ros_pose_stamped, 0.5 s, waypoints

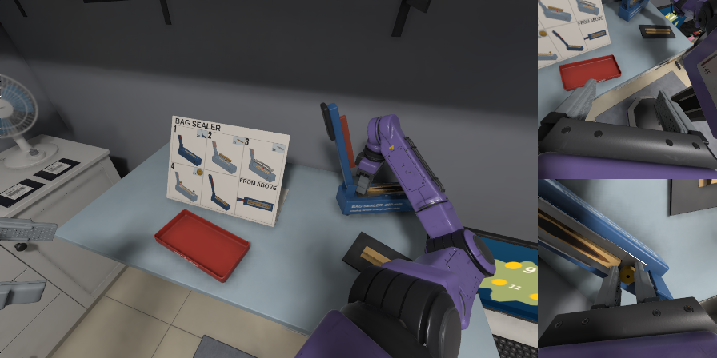R 284 -675 939, 0 0 -100, -8 100 0, 24. L 449 47 1167, -22 -75 -62, -97 26 3, 94. Base. Camera 110 -59 1452, 54 -54 -65, -71 -71 0
right_pose: {position: {x: 0.2838, y: -0.6752, z: 0.9390}, orientation: {x: -0.039, y: 0.999, z: 0.000, w: 0.001}}
right_gripper: {position: 0.0244}
left_pose: {position: {x: 0.4490, y: 0.0472, z: 1.1671}, orientation: {x: 0.554, y: -0.709, z: 0.255, w: 0.355}}
left_gripper: {position: 0.0940}
base: {forward: 0.0000, left: 0.0000, turn_left: 0.000}

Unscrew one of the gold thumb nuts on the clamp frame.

right_pose: {position: {x: 0.2876, y: -0.6805, z: 0.9381}, orientation: {x: -0.591, y: 0.807, z: -0.003, w: -0.003}}
right_gripper: {position: 0.0162}
left_pose: {position: {x: 0.4489, y: 0.0470, z: 1.1671}, orientation: {x: 0.553, y: -0.709, z: 0.255, w: 0.355}}
